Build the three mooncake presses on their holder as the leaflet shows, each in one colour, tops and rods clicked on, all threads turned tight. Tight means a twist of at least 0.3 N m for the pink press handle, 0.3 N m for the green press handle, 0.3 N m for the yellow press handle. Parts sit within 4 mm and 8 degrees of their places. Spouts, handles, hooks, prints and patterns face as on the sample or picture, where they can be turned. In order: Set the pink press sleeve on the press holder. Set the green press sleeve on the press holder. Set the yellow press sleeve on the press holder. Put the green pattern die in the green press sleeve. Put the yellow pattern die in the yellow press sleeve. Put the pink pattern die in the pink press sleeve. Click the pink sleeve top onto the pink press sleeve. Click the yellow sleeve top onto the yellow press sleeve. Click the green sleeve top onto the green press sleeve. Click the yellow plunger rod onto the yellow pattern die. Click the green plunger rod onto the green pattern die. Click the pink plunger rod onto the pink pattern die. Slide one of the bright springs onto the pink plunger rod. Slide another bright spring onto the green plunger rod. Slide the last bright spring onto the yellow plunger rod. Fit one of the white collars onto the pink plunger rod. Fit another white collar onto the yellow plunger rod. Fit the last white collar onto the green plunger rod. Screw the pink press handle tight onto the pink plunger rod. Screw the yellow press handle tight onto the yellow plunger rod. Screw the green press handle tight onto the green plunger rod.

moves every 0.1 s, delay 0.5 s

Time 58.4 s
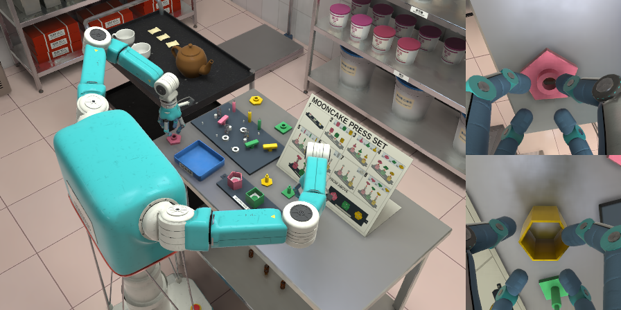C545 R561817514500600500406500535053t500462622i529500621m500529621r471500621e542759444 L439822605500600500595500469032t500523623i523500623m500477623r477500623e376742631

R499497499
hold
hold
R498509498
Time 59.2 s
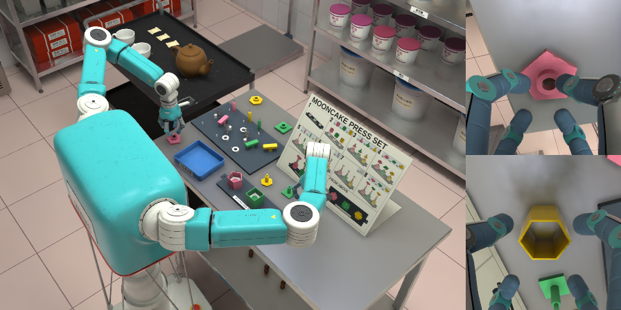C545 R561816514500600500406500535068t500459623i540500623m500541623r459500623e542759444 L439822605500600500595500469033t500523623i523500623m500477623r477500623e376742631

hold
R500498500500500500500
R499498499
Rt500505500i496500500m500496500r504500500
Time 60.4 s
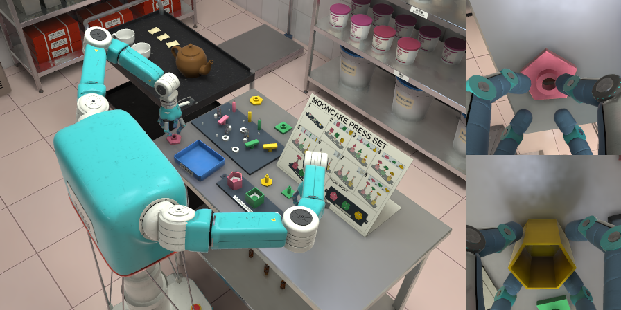C545 R561825513500600500407500536051t500468623i533500623m500533623r467500623e542763444 L439822605500600500595500469033t500523623i523500623m500477623r477500623e376742631

R500489500500498500500t500518492i476500489m500475489r524500489
R498481500500495500500t500516494i479500491m500479491r521500491
R495478498500490500500t500514494i481500492m500480492r520500492
R490479496500485500500t500513495i482500493m500482493r518500493
R483484494500483500500
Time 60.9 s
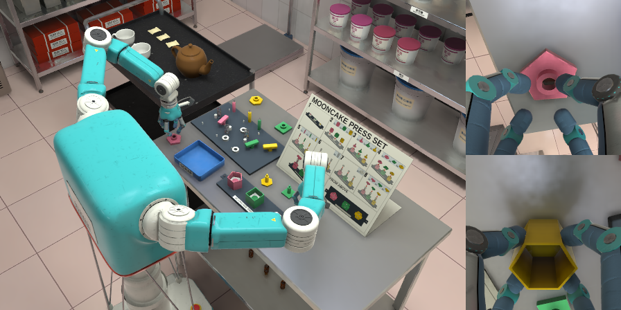C545 R561825513500600500407500536041t500473622i527500622m500527622r472500622e542763444 L439822605500600500595500469033t500523623i523500623m500477623r477500623e376742631

R475489492500482500500t500512496i483500494m500483494r517500494
R472491491500481501500
R472491491500481501500
R472491491500481500500t500512496i484500494m500484494r516500494
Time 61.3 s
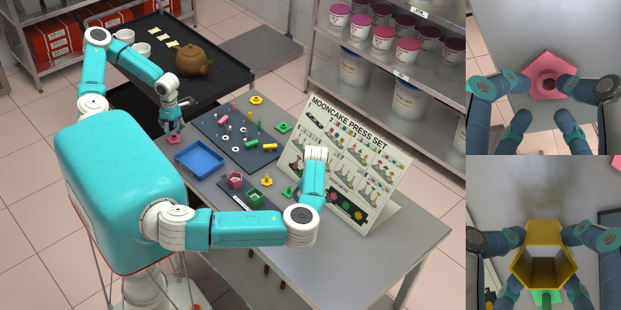C545 R560818513500600500403500525041t500473622i527500622m500527622r473500622e542760443 L439822605500600500595500469033t500523623i523500623m500477623r477500623e376742631

R472491491500482500500t500511496i485500495m500485495r515500495
R472491491500482501500i486500495m500486495r514500495
R474491492500483501500t500510496
R479493494500486500500i487500496m500487496r513500496
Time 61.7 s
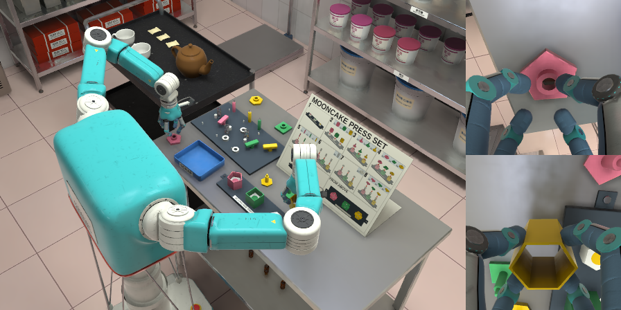C545 R549814510500600500400500497041t500473623i527500622m500528622r472500622e542757438 L439822605500600500595500469033t500523623i523500623m500477623r477500623e376742631

R485495495500490500500t500509497
R492497497
hold
hold
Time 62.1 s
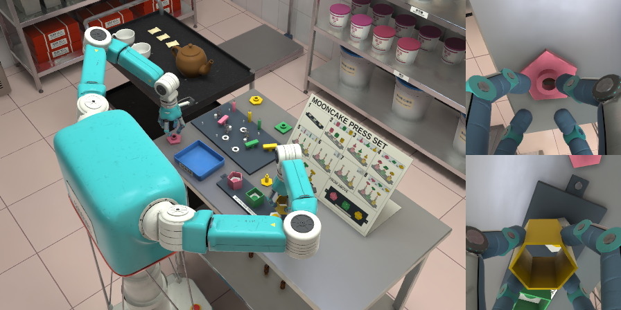C545 R537810506500600500405500469041t500473623i527500622m500528622r472500622e542755433 L439822605500600500595500469033t500523623i523500623m500477623r477500623e376742631

Ri488501496m500488496r512501496
hold
Rt500508497
hold
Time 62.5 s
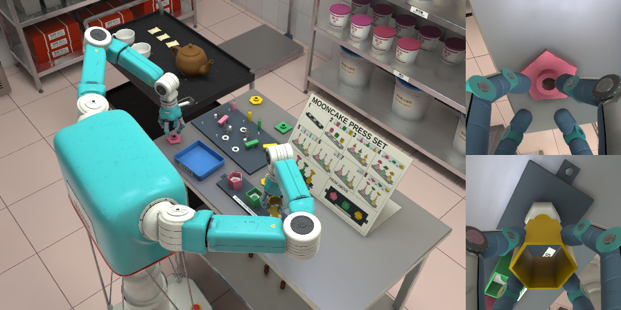C545 R532809504500600500409500458042t500472623i527500622m500528622r472500622e541754432 L439822605500600500595500469033t500523623i523500623m500477623r477500623e376742631

R500499500
hold
hold
hold
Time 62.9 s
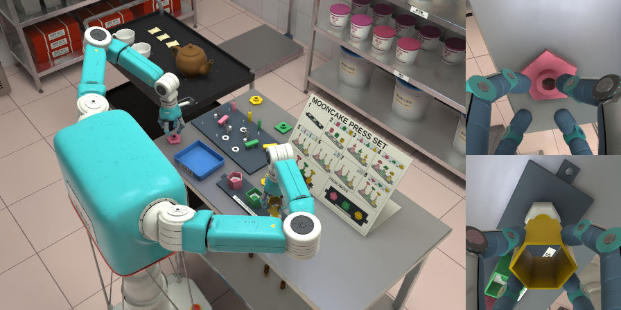C545 R532809504500600500409500458042t500472623i528500622m500528622r472500622e541754432 L439822605500600500595500469033t500523623i523500623m500477623r477500623e376742631

R500508499500499500500
R501517499
R501519499e500507502
R501515499
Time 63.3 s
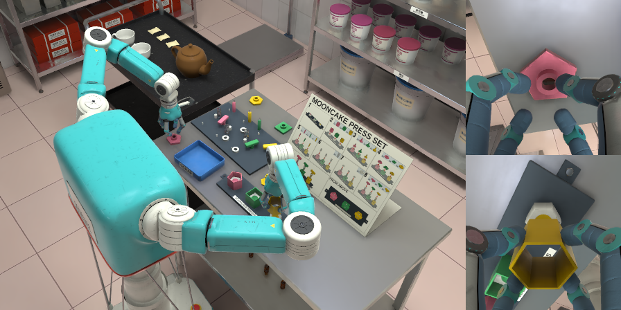C545 R532809504500600500409500458042t500472623i527500622m500528622r472500622e541754432 L439822605500600500595500469033t500523623i523500623m500477623r477500623e376742631

R499512499
R499511500
R499511500
R500511499
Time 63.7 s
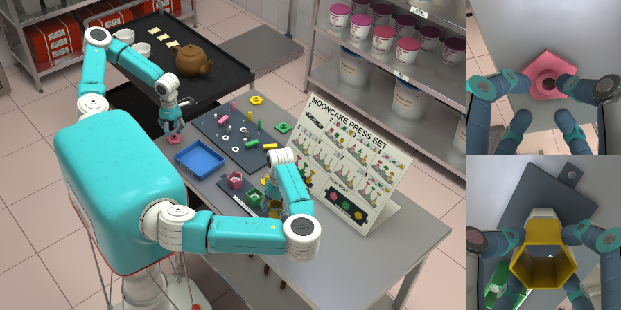C545 R533814504500600500410500457042t500472623i527500622m500528622r472500622e541757432 L439822605500600500595500469033t500523623i523500623m500477623r477500623e376742631

R500507499
hold
hold
R500499500t500505499i494501498m500494498r506501498
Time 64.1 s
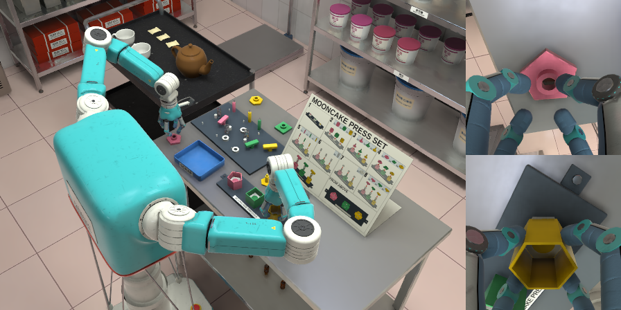C545 R533820504500600500410500457042t500472623i528500622m500528622r472500622e541759432 L439822605500600500595500469033t500523623i523500623m500477623r477500623e376742631

Rt500501500i499500500m500499500r501500500
R500498500t500498500i501500500m500501500r499500500
R499496499t500497500i503500500m500503500r497500500
R499487499t500496500i504500500m500504500r496500500
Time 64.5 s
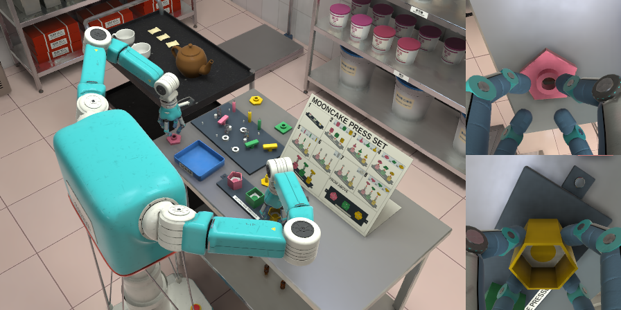C545 R533823504500600500410500457042t500472623i527500622m500528622r472500622e541761432 L439822605500600500595500469033t500523623i523500623m500477623r477500623e376742631

R500477502t500492500i508500500m500508500r492500500
R505475513
R511480525i506500500
R516491536
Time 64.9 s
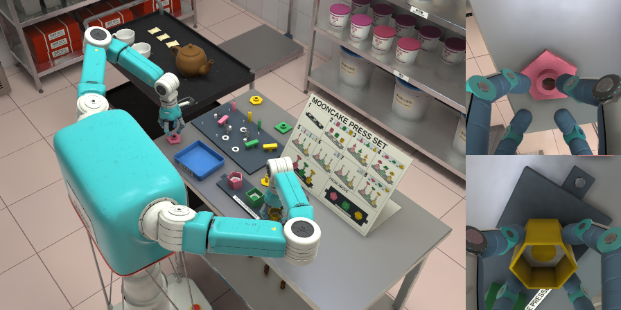C545 R533823504500600500410500457045t500471623i529500623m500529623r471500623e541761432 L439822605500600500595500469033t500523623i523500623m500477623r477500623e376742631

R519500544t500499500
R519505546
R518505543500500499500
R515504534
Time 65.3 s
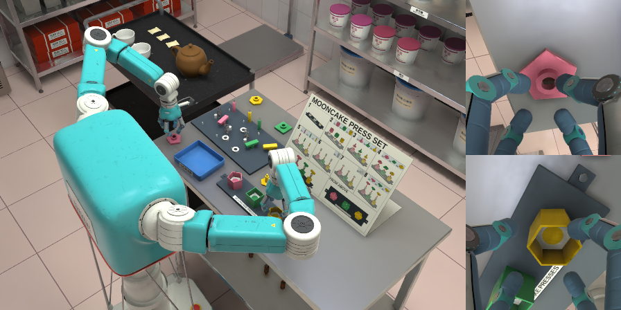C545 R535814508500600500409500458059t500463623i536500623m500536623r464500623e542757434 L439822605500600500595500469033t500523623i523500623m500477623r477500623e376742631

R510502523
R505500511
R501499503
hold
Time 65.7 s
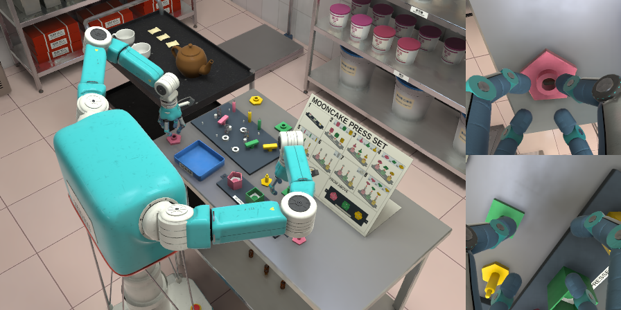C545 R542815527499600500410499457062t500462623i538500623m500538623r462500623e541759452 L439822605500600500595500469033t500523623i523500623m500477623r477500623e376742631

hold
R500506499t500508500i492500500m500492500r508500500
R500512499t500512500i489500500m500489500r511500500
R500515499t500512500i489500500m500489500r511500500
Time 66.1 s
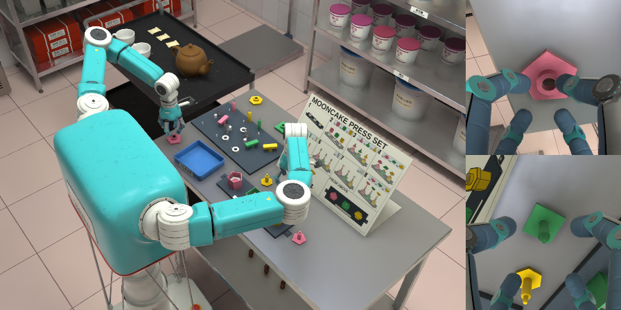C545 R546816536500600500410500457062t500462623i538500623m500538623r462500623e538760463 L439822605500600500595500469033t500523623i523500623m500477623r477500623e376742631

R500516499t500511500i489500500m500489500r511500500
R500514499t500504499i494500499m500494499r506500499
R499509499t500514494i479500491m500479491r521500491
R499504499t500501500i497500500m500498500r502500500
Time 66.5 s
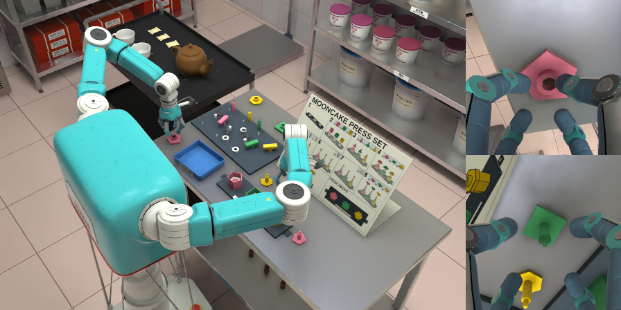C545 R546818536500600500409500458056t500466623i535500623m500535623r465500623e538761463 L439822605500600500595500469033t500523623i523500623m500477623r477500623e376742631

Rt500511496i486500494m500486494r514500494
Rt500495503i507500504m500507504r493500504
Rt500504499i493500498m500493498r507500498
Rt500494503i508500504m500508504r492500504
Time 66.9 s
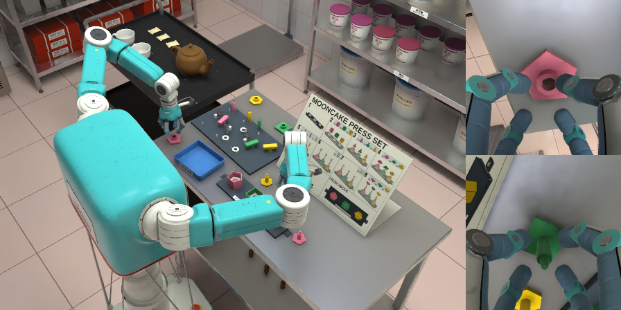C545 R547825535500600500409500458033t500477622i524500622m500523622r476500622e538764464 L439822605500600500595500469033t500523623i523500623m500477623r477500623e376742631

Rt500500502i502500503m500502503r498500503
Rt500501502i501500503m500501503r499500503
hold
Rt500505500i495500500m500495500r504500500
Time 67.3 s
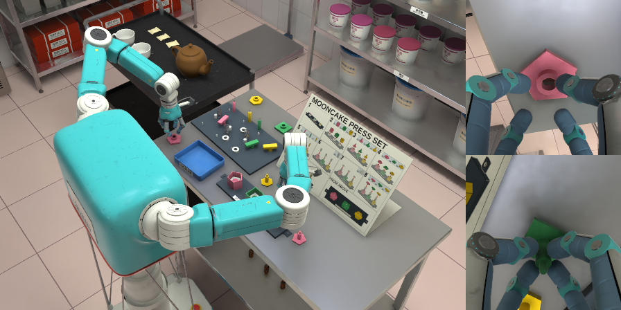C545 R547826535500600500409500458018t500483621i515500620m500515620r485500620e538765463 L439822605500600500595500469033t500523623i523500623m500477623r477500623e376742631

Rt500505500i495500500m500495500r505500500
Rt500502500i499500500m500499500r501500500
Rt500508496i488500494m500488494r512500494
Rt500502500i498500500m500498500r503500500
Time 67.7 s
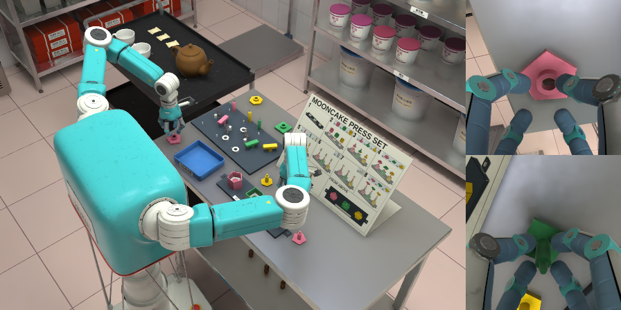C545 R547826535500600500409500458021t500483623i517500623m500517623r483500623e538765463 L439822605500600500595500469033t500523623i523500623m500477623r477500623e376742631

Rt500506497i492500496m500491496r508500496
Rt500511494i484500491m500483491r516500491
R499497500t500516489i477500484m500477484r523500484
R499488500t500514492i480500488m500480487r520500488
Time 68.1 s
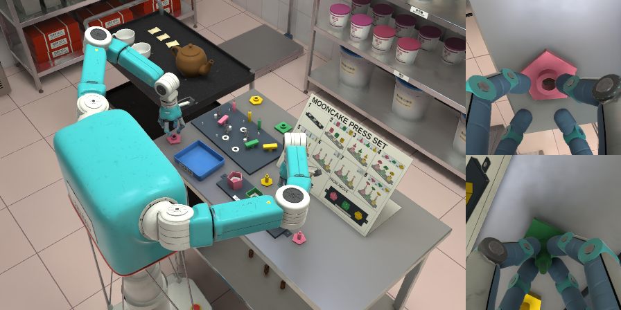C545 R547826535500600500409500458012t500487623i513500623m500513623r487500623e538765463 L439822605500600500595500469033t500523623i523500623m500477623r477500623e376742631

R498476499t500512493i482500489m500481488r518500489
R490467497500501500500m500482488
R480464493i483500489m500482489
R467474488500501500500r517500489
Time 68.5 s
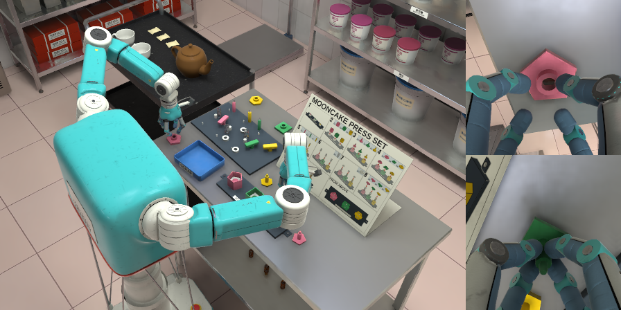C545 R547826535500600500409500458007t500490622i510500622m500511622r489500622e538765463 L439822605500600500595500469033t500523623i523500623m500477623r477500623e376742631

R456486484500502500500i483500490
R451492482m500483489r517500490
R454493483500501500500
R463494487
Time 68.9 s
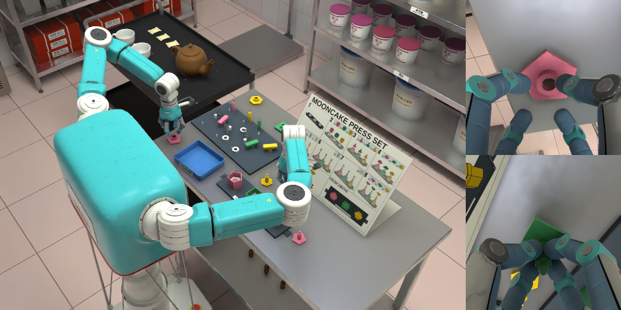C545 R544815534500600500409500458007t500490622i510500622m500510622r490500622e539761462 L439822605500600500595500469033t500523623i523500623m500477623r477500623e376742631

R474496491500501501500
R486497495
hold
hold
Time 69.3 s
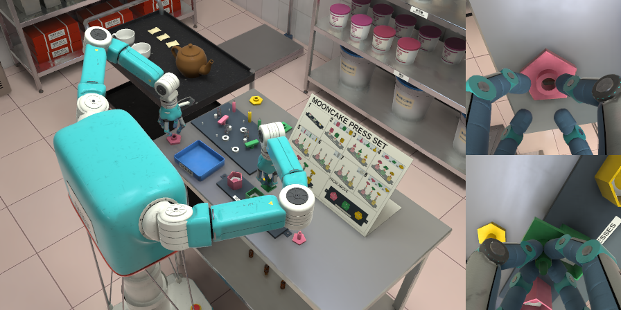C545 R525809527501600500408501460007t500490622i510500622m500510622r490500622e540757457 L439822605500600500595500469033t500523623i523500623m500477623r477500623e376742631

hold
R500505499499498501500
R501511498499498502500
R501512499
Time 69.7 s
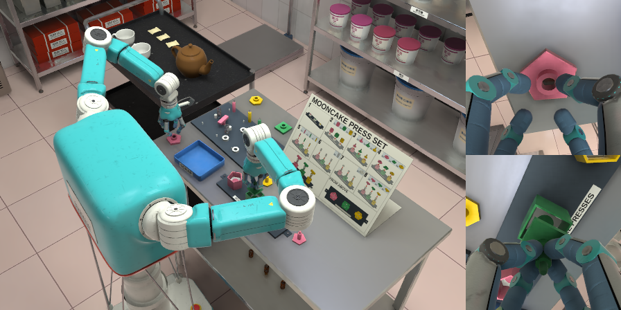C545 R516808524500600500408500461007t500490622i510500622m500510622r490500622e540756455 L439822605500600500595500469033t500523623i523500623m500477623r477500623e376742631

R500509499500499500500
R499509499
R499510499
R500510500
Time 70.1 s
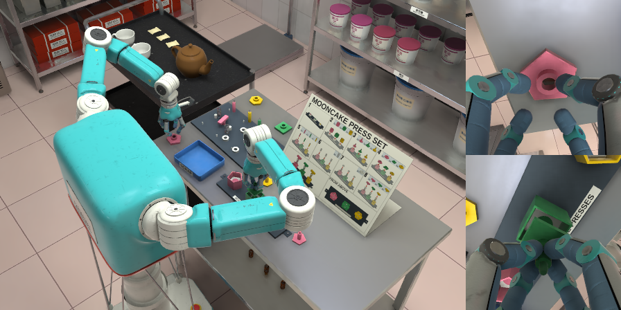C545 R516810524499600499409499460007t500490622i510500622m500510622r490500622e540757455 L439822605500600500595500469033t500523623i523500623m500477623r477500623e376742631

R500508500e500502501
R499505499
hold
hold
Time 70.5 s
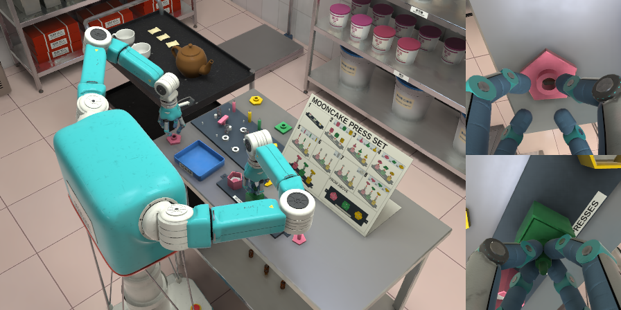C545 R516815523499600499409498459007t500490622i510500622m500510622r490500622e540760455 L439822605500600500595500469033t500523623i523500623m500477623r477500623e376742631

hold
Rt500509495i487500493m500486492r513500493
R500498500t500503499i495500498m500495498r505500498
Rt500499500i501500500m500501500r499500500
